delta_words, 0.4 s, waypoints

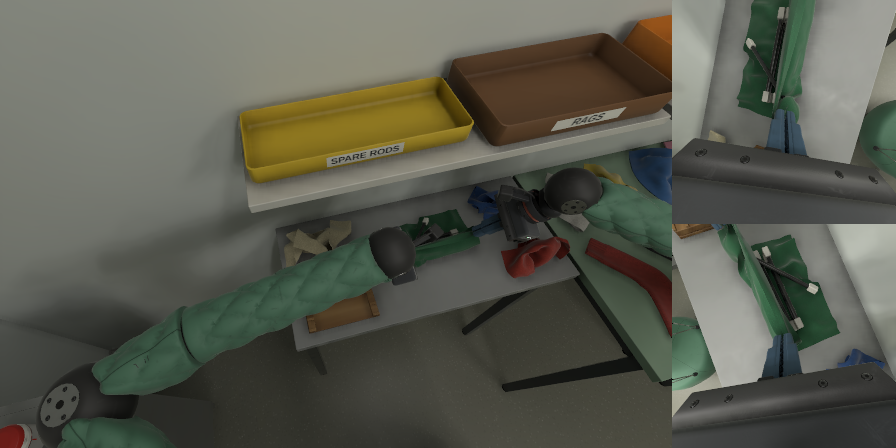R 328 663 385, -50 86 10, -6 -15 99, 2. L 137 666 317, 29 88 38, 26 31 -92, 2. Base. Camera 748, -2 85 52, 100 3 0

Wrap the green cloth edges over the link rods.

R right 8 down 2 near 17 tipnear 1 ccw 3 tipright 2 open 2 L right 6 down 3 near 18 cw 3 tipleft 2 close 2 B500500500
